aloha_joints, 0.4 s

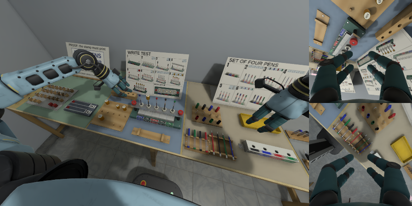R joints 142 68 -125 119 112 -94 87, 391 -278 258, 0 0 -100, 76 -65 0, 30, tips 19 -23 131, 19 23 131, -19 24 131, -19 -23 131. L joints 99 81 -96 113 -76 63 69, 485 275 189, 31 -40 -86, 78 63 -1, 34, tips 19 25 131, 19 -25 131, -19 -25 131, -19 25 131. Torso joints 654. Base. Head 15 50. Camera 127 20 568, 62 17 -77, 26 -97 0
[1.727, 1.409, -1.680, 1.972, -1.333, 1.100, 1.198, 0.31, 0.019, 0.025, 0.131, 0.019, -0.025, 0.131, -0.019, -0.025, 0.131, -0.019, 0.025, 0.131, 2.473, 1.178, -2.178, 2.081, 1.960, -1.632, 1.519, 0.27, 0.019, -0.023, 0.131, 0.019, 0.023, 0.131, -0.019, 0.024, 0.131, -0.019, -0.023, 0.131, 0.654, 0.000, 0.000, 0.000, 0.263, 0.871]

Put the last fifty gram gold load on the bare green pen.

[1.608, 1.548, -1.747, 1.977, -1.600, 0.923, 1.521, 0.31, 0.019, 0.025, 0.131, 0.019, -0.026, 0.131, -0.019, -0.025, 0.131, -0.019, 0.024, 0.131, 2.472, 1.177, -2.178, 2.080, 1.959, -1.632, 1.519, 0.27, 0.019, -0.023, 0.132, 0.019, 0.024, 0.131, -0.019, 0.023, 0.131, -0.019, -0.023, 0.131, 0.654, 0.000, 0.000, 0.000, 0.263, 0.870]
